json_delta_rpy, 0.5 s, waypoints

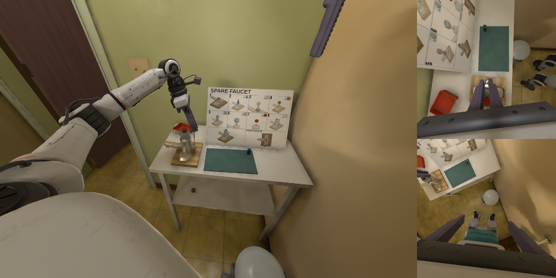R 373 3 506, 0 0 -100, 0 -100 0, 128. L 529 441 171, 20 -21 -96, -73 -68 0, 12. Base. Head 38 37. Camera 138 54 515, 63 49 -60, 62 -79 0

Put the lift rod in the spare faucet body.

{"right": {"position": {"x": 0.4, "y": 0.2, "z": -1.0}}, "left": {"position": {"x": 0.0, "y": 0.0, "z": -6.0}, "rotation": {"roll": -0.1, "pitch": 0.0, "yaw": 0.8}, "grip": 0.00}, "base": {"forward": 0.0, "left": 0.3, "turn_left": 0.0}, "head": {"pan": -0.8, "tilt": -0.9}}
